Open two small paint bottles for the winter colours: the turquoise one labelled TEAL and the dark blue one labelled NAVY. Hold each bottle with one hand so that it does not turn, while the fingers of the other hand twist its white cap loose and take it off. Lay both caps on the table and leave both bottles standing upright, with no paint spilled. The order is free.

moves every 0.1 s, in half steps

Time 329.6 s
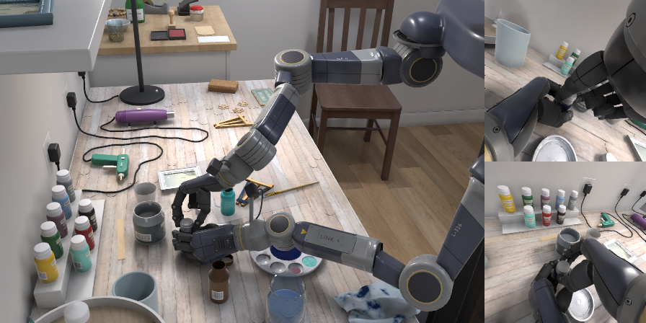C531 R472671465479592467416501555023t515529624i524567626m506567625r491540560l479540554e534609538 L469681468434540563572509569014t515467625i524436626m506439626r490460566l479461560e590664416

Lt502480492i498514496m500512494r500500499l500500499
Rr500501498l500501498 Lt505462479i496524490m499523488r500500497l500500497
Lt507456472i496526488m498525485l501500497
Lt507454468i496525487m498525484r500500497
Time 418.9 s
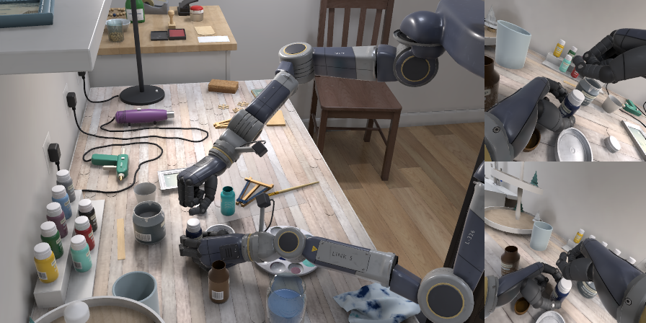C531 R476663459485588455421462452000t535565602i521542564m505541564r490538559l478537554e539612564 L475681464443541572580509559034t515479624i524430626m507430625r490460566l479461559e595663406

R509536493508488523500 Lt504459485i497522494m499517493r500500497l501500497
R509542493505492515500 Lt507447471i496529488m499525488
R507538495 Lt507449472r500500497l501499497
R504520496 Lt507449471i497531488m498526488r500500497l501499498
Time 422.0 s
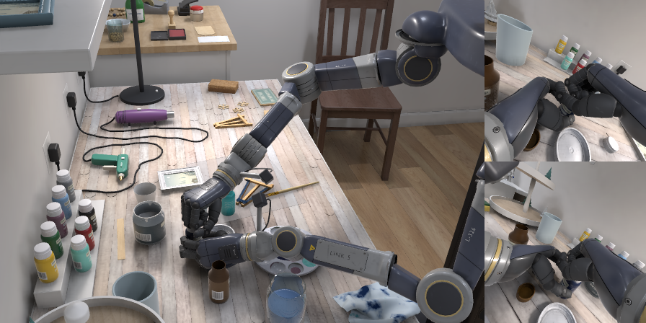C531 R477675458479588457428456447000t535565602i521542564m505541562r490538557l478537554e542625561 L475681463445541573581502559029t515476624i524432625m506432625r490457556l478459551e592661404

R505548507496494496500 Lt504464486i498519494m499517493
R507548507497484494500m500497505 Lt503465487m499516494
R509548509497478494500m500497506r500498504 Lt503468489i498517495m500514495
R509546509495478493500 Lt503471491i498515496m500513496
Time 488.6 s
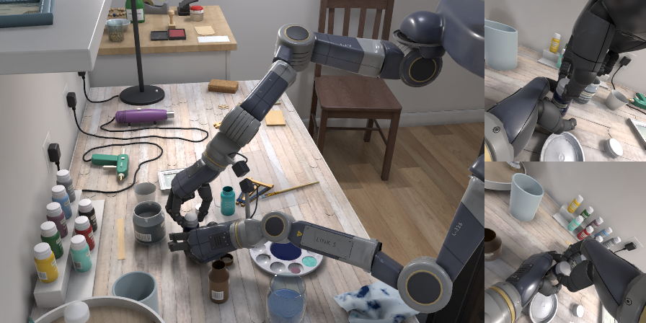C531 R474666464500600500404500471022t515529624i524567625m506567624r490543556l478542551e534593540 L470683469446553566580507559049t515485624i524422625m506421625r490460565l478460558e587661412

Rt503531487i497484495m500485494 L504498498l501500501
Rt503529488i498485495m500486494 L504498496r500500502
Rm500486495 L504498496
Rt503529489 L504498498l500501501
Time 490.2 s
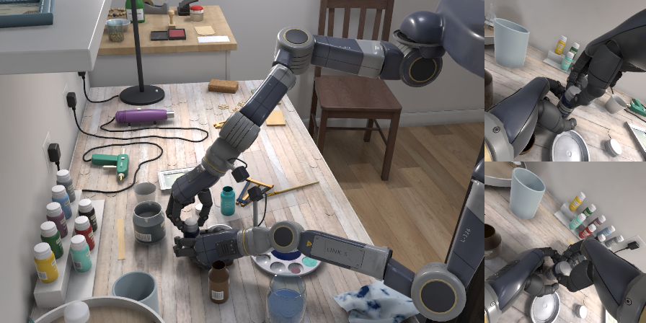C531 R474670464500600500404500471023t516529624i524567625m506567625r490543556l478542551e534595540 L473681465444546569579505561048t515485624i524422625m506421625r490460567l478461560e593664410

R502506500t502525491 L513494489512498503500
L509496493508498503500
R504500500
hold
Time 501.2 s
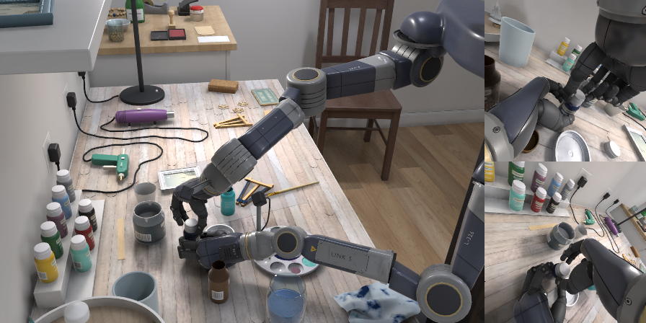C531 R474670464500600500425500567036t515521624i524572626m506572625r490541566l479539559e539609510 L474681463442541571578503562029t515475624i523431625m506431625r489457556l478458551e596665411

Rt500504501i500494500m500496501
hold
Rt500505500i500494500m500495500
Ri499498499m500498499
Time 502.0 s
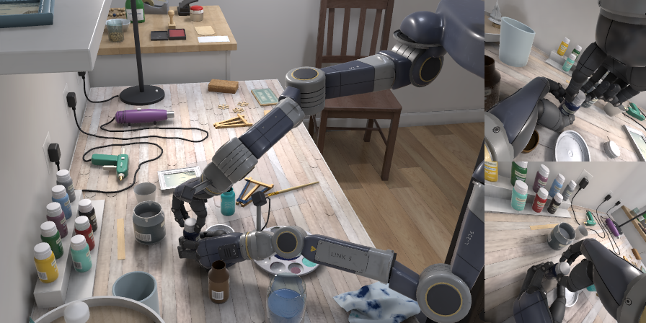C531 R474670463500600500421500562023t516528624i524566625m506566624r490541563l479539557e539609511 L474681463442541571578503562029t516475624i523431625m506431625r489457556l478458551e596665411

R502498502500432500500t503530488i497483494m500486494r500500497
R502498504498414500500t502529489r500500497l500500498
R502498502498400500500t502527490i498484495m500487495r500500497l500500498e487502611
R502498502500396500500t502524492i499486496m500489496l500501498
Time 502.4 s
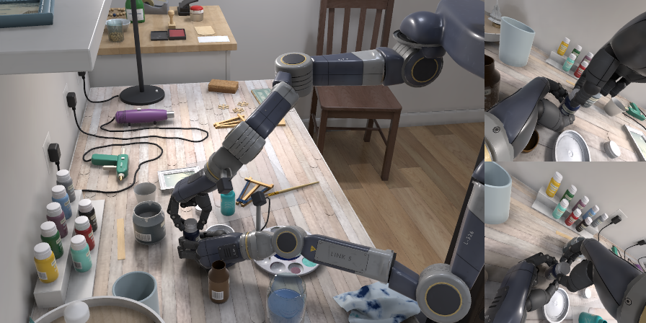C531 R474670464500600501400500499023t516528624i524566625m506566625r490540560l479539554e534608533 L474681463442541571578503562029t516475624i523431625m506431625r489457556l478458551e596666411

R502498500500402500500t501521493i499488497m500490497r500501497l500501498e502500581
R502498500498410500500t501518494i498489497m500491497l500501498
R502498500498418502500t500516495i498490497m500492497r500501498e504516539
R502500500498426502500t500514497i498491498m500493498l500501499
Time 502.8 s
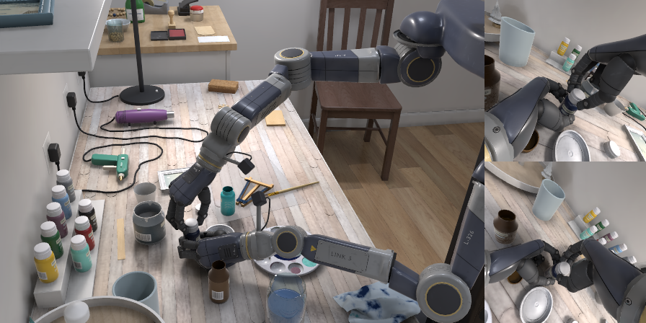C531 R474670464500600501421500438024t515528624i524566625m506566625r490541557l479540552e535610546 L474681463442541571578503562029t516475624i523431625m506431625r489457556l478458551e596665411

R502498502498428500500t500517495i498489497m500492497r499501499 L502498500
R502500502500428500500t502524492i498486496m500489496
R500500500500428500500t503523493i498488496r500501499l500501500
R502500500500430500500t503521493m500490496r500501499
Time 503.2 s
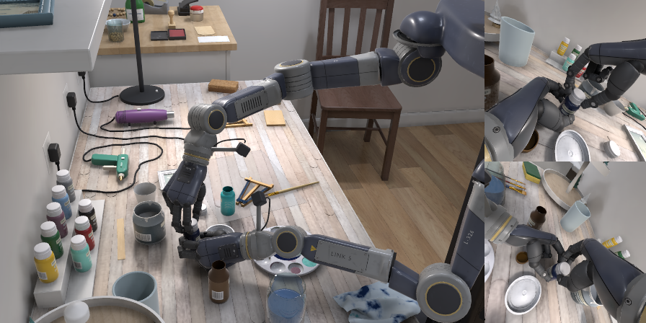C531 R474670464500600500458500409023t514528624i524566625m506566625r490542556l478541551e536616545 L474681463442541571578503562029t515475624i523431625m506431625r489457556l478458551e596665411

R504498500500452502500t503521494
Rt503520494i499489497m499491497
Rt503518495i499490497m499492497
R502494502500500500500t502514496i499492498m500494498
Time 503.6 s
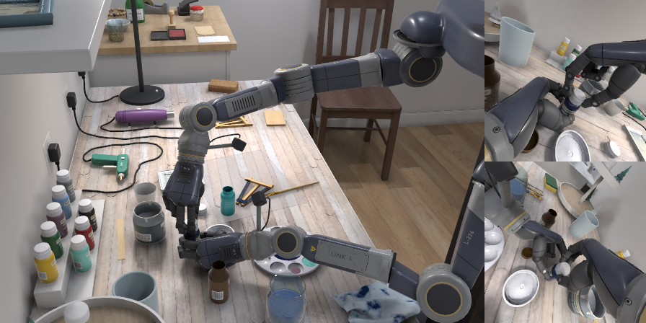C531 R474670464500600500478500403023t514527624i524565625m506566625r490543556l478542551e535617540 L474681463442541571578503562029t515475624i523431625m506431625r489457556l478458551e596665411

R502486500
R502480500 Lt502469489m499514495
R502472500t502515496e496480500
R502468500t503516496i498491498m500493498
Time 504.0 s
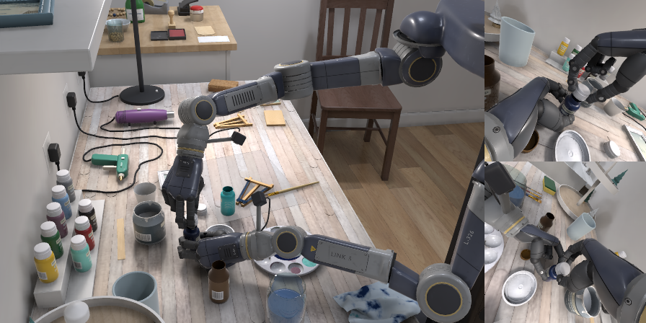C531 R474666464500600500478500403024t514527624i524566625m506566625r490543556l478542551e535615541 L474681463442541571578503562029t515475624i523431625m506431625r489457556l478458551e596665411

R502478500t503517495i498491497
hold
hold
Ri499490497m500492497
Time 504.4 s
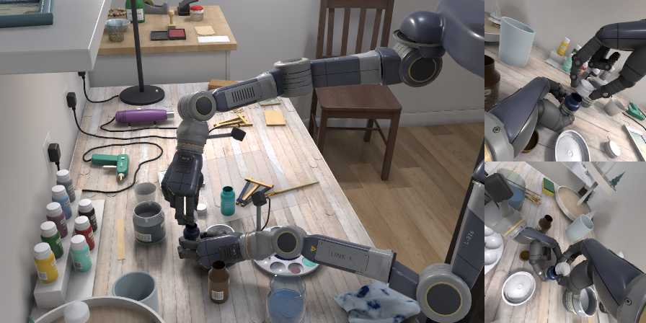C531 R474663463500600500478500403024t515527624i524566625m506566625r490543556l478542551e535613541 L474681463442541571578503562029t515475624i523431625m506431625r489457556l478458551e596665411

R504496504500502500500t502519495i499489497m499491497 Lt502475492i499512496m500511496
R505478531500514500500t502520494 Lt501490498i500505499m500504499
R508462561500528500500i498489497 Lt500501500i500499500m500499500
R510480581500536500500m500491496 Lt500502500i500498500m500498500
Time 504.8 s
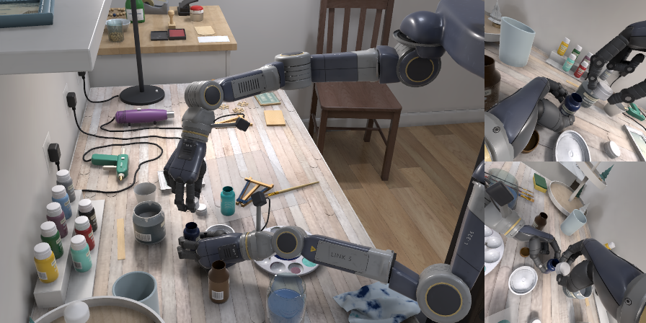C531 R474659472500600500464500407023t515527624i524566625m505566625r490543556l478542551e535612550 L474681463442541571578503562033t515477624i524430625m506429625r489457556l478458551e596665411

R510512585500538500500t503522493i498488496m500490496e523502589 Lt500502500i500497500m500497500
R508552563500538500500t503524492i498487496m500489496e524516565 Lt500503500i500496500m500496500
R505580535500536500500t503525492i498486496m500489496e519528534 Lt500511500i500490500m500490500r500501502l500501501
R505592513500532500500t503522493i498488496m500490496e511534509 Lt500509500i500492500m500493500r500502506l501502505
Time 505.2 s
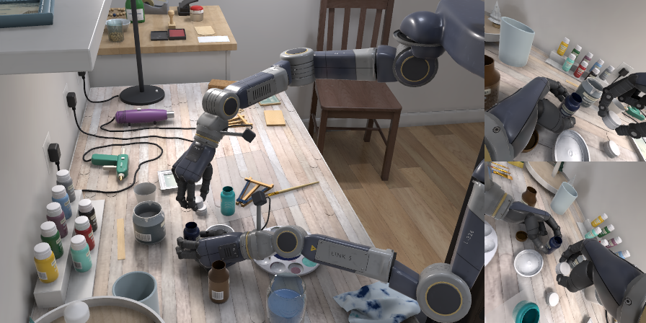C531 R475669484500600500442500419023t515527624i525565625m506566625r490543556l478542551e540615565 L474681463442541571578503562042t515482624i524425625m506424625r490457556l478459551e596665411

R502590504500526500500t502517495i498491497m500493497e507536495 Lr500502504l500501504
R502570500500516500500 Lt501501500r500501507l500501503
R502546498t502516496i498491498m500494498 Ll501502503
R502522500 Lr500501505
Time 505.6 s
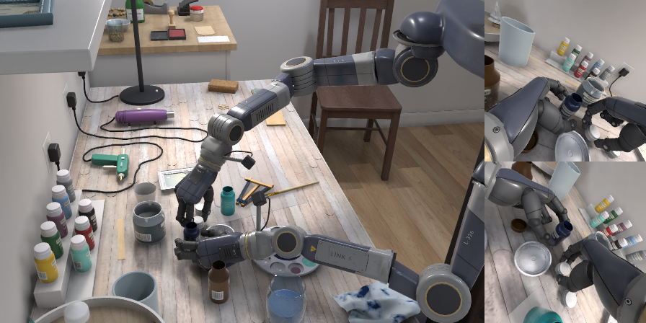C531 R475685484500600500432500427024t515527624i524566625m506566625r490543556l478542551e542622564 L474681463442541571578503562052t515487624i524420625m506420625r490459564l478461556e596666411

R504508500t502514497i498492498m500494498 Lr500500502l501501502
Rt501505499i499497499m500498499 Ll500500501
Rt500499500i500501500m500501500 Ll500499501
Rt500498500i501502500m500502500
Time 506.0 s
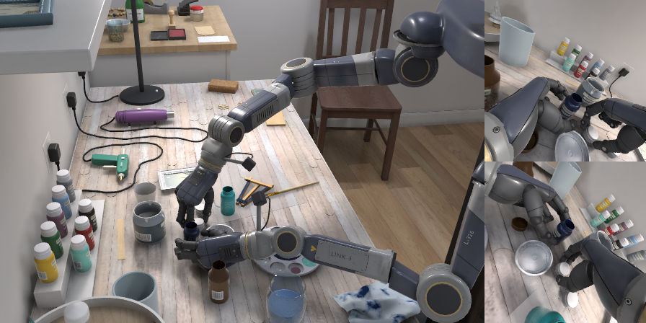C531 R475686484500600500432500427026t515526625i524567626m506567625r490543556l478542551e542622564 L474681463442541571578503562052t515487624i524420625m506420625r490459566l478462558e596666411

Rt500497500i500503500m500503500 Ll501499501
Rt500496500i500504500m500504500
Rt500494500i500505500m500505500r500498504l500500502 Ll500500501
Rr500499504l501498505
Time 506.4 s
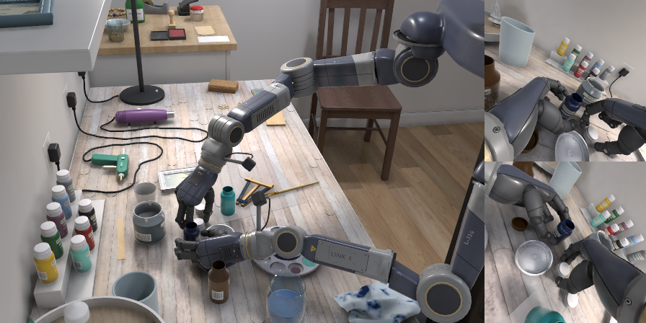C531 R475686484500600500432500427034t515522624i524571626m506571625r490542557l478542551e542622563 L474681463442541571578503562052t515487624i524420625m506420625r490459566l479461559e596666411

Rt500497500i500502500r500497504l501497504
Rt501500500r500499505l501498505
Rt500501500r500499505l500500503
Rr500501503l500500503
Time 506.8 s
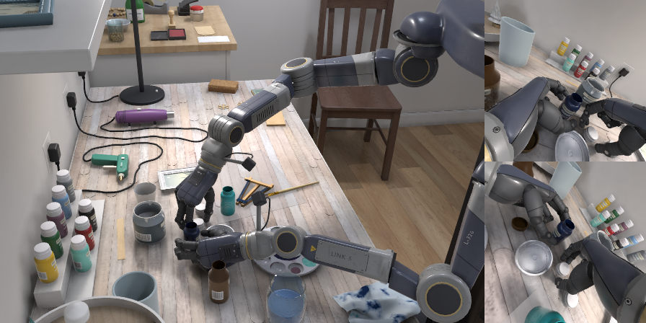C531 R475686484500600500432500427038t515520624i524573626m506573625r490540564l478540558e542622564 L474681463442541571578503562052t515487624i524420625m506420625r490459566l478461559e596666411

Rr500500502
hold
Rr500500501
R502496500t500498500i499502500m500502500r500500501 Lt500503500i500497500m500497500
R502484500 L504488498
R502468500 L507476495
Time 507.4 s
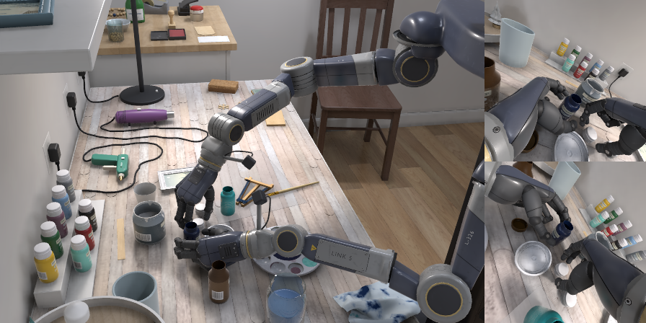C531 R475684484500600500432500427041t515519624i523575626m506575625r490540566l478539559e542622564 L475679463442541571578503562057t515489624i524417625m506417625r490459566l478461559e596665410

R502450498i500501500l500500501 L507464493t500501500
R502436498e493466505 L507454491
R502426502e493458507 L509442493
R503422506e495458510 L509432493
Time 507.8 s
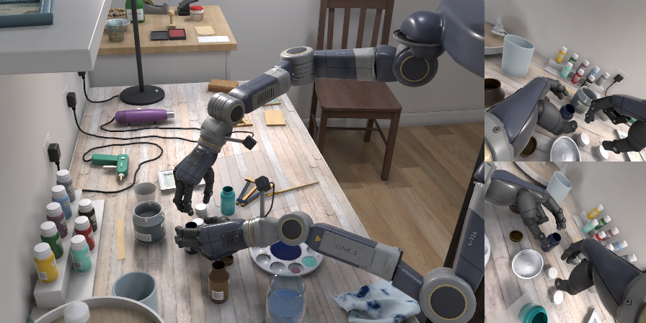C531 R475672484500600500432500427042t515518624i523575626m506575625r490540566l478539560e541615566 L476670461442541571578503562058t515490624i524417625m506417625r490459566l478461559e595663406

R509422513 L509426493
R510424521 L509426491e479472468
R513428529 L516428483
R515432536 L522432476
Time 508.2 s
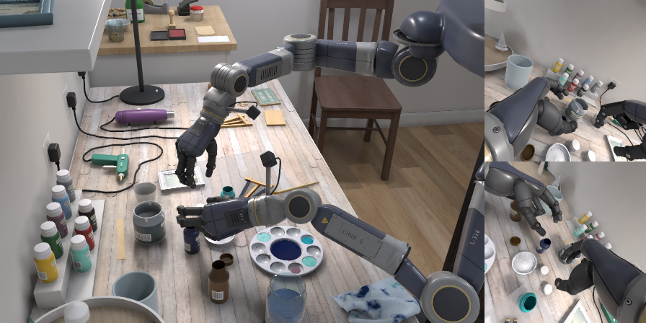C531 R477654490500600500432500427042t515518624i523575626m506575625r490540566l478539560e542607571 L478653458442541571578503562058t515490624i524417625m506417625r490459566l478461559e592659400

R516436540 L527438469
R516438538e515468530 L529444467
R512460523e510476519 L520464478
R505484509e502494504 Le499488486
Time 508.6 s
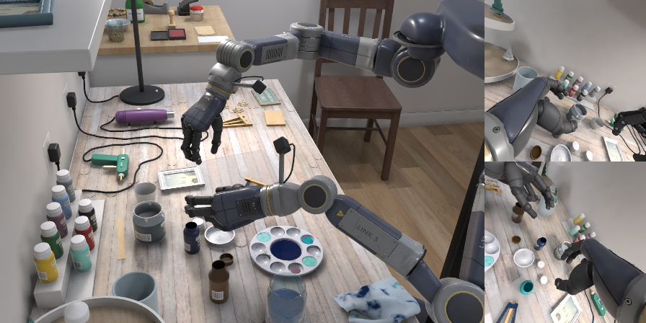C531 R480643496499600500432500427042t515518624i523575626m506575625r490540566l478539560e545601577 L483643452442541571578503562058t515490624i524417625m506417625r490459566l478461559e594656394

L500498498
hold
hold
R504498500
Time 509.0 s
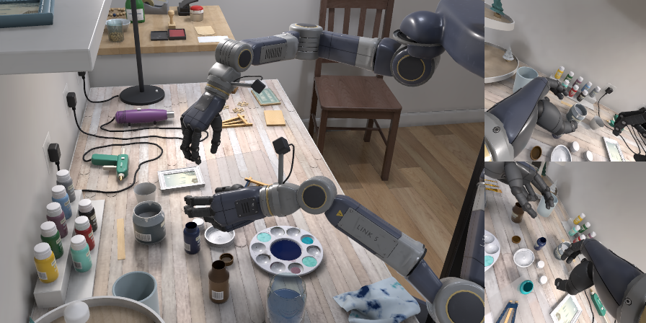C531 R480643496500600500432500427042t515518624i523575626m506575625r490540566l478539560e545601577 L483643452442541571578503562058t515490624i524417625m506417625r490459566l478461559e594655393

hold
hold
hold
hold
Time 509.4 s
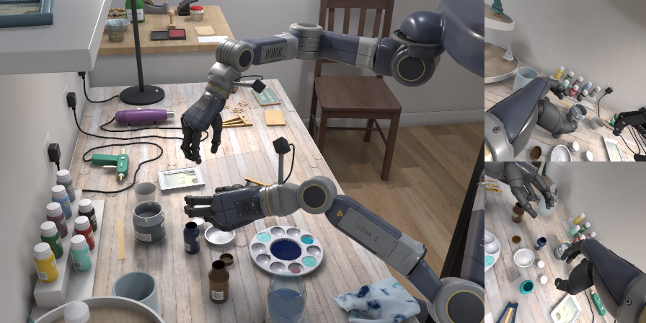C531 R480643496500600500432500427042t515518624i523575626m506575625r490540566l478539560e545601577 L483643452442541571578503562058t515490624i524417625m506417625r490459566l478461559e594655393

hold
hold
hold
hold
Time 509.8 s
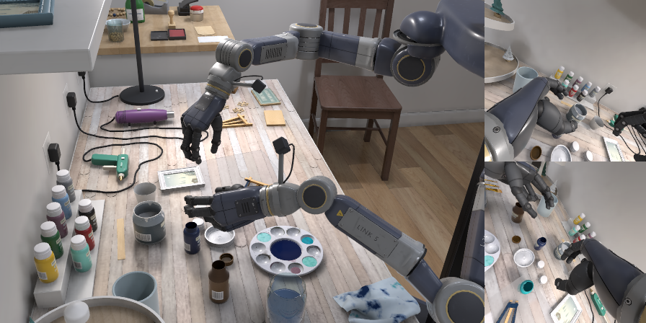C531 R480643496500600500432500427042t515518624i523575626m506575625r490540566l478539560e545601577 L483643452442541571578503562058t515490624i524417625m506417625r490459566l478461559e594655393

done
